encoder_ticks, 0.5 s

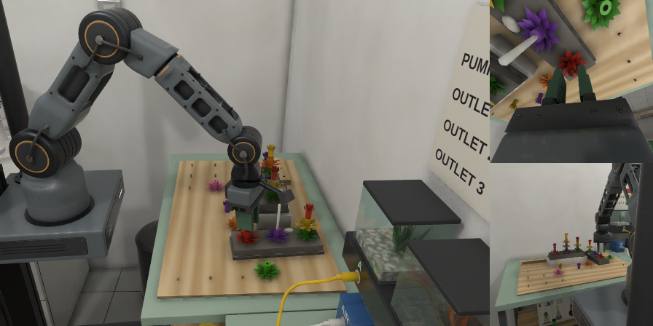R joints 15 30 105 -2 42 -163, 509 -124 90, 6 -4 -100, -51 -86 0, 23. Torso joints 521. Base. Camera 386 -848 613, 14 88 -45, 99 -14 3
2218,2390,3237,2025,2521,197,23,521,0,0,2048

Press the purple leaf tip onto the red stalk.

2037,2279,3426,1855,2388,588,44,521,0,0,2048
